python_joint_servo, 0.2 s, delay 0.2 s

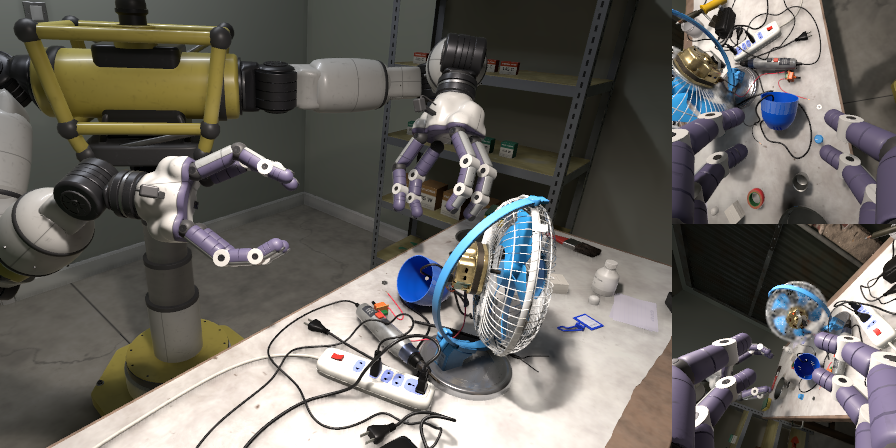R joints 40 -1 -44 104 -127 43 -44, 673 322 964, 29 96 -4, 46 -17 -87, 89, tips 29 -59 235, 29 56 235, -29 56 235, -29 -56 235. L joints 87 101 -70 121 -76 71 -135, 557 652 922, 47 -26 -84, -82 -47 -31, 114, tips 29 70 235, 29 -69 235, -29 -69 235, -29 69 235. Torso joints 459. Camera 1392 281 1273, -89 18 -41, 17 98 5
right.servo_j([0.706, -0.014, -0.768, 1.808, -2.209, 0.756, -0.766])
right.gripper.move(0.089)
right.move_thumb(0.029, -0.059, 0.235)
right.move_index(0.029, 0.056, 0.235)
right.move_middle(-0.029, 0.056, 0.235)
right.move_ring(-0.029, -0.056, 0.235)
left.servo_j([1.512, 1.771, -1.227, 2.103, -1.333, 1.239, -2.348])
left.gripper.move(0.114)
left.move_thumb(0.029, 0.070, 0.235)
left.move_index(0.029, -0.069, 0.235)
left.move_middle(-0.029, -0.069, 0.235)
left.move_ring(-0.029, 0.069, 0.235)
torso.move(0.459)

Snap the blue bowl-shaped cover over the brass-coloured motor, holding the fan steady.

right.servo_j([0.643, -0.072, -0.755, 1.788, -2.313, 0.725, -0.699])
right.gripper.move(0.093)
right.move_thumb(0.029, -0.060, 0.235)
right.move_index(0.029, 0.059, 0.235)
right.move_middle(-0.029, 0.059, 0.235)
right.move_ring(-0.029, -0.059, 0.235)
left.servo_j([1.473, 1.692, -1.248, 2.021, -1.344, 1.255, -2.463])
left.move_ring(-0.029, 0.070, 0.235)
